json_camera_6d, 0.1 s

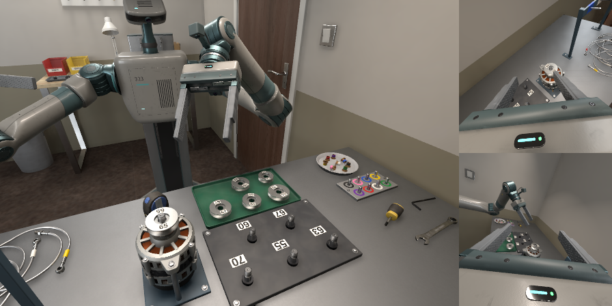R -434 -128 435, 100 9 -3, -5 32 -95, 128. L -56 -38 484, -11 94 -31, -96 -3 27, 96. Camera 523, -1 -86 -50
{"right": {"position": [-0.434, -0.128, 0.435], "rotation": [0.072, -0.943, -0.326, -0.052, 0.323, -0.945], "gripper": 0.128}, "left": {"position": [-0.056, -0.038, 0.484], "rotation": [-0.243, -0.329, -0.913, -0.964, -0.027, 0.266], "gripper": 0.096}}

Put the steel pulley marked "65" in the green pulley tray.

{"right": {"position": [-0.434, -0.127, 0.435], "rotation": [0.072, -0.943, -0.325, -0.052, 0.321, -0.946], "gripper": 0.128}, "left": {"position": [-0.112, 0.004, 0.460], "rotation": [-0.168, -0.112, -0.979, -0.984, -0.032, 0.173], "gripper": 0.093}}
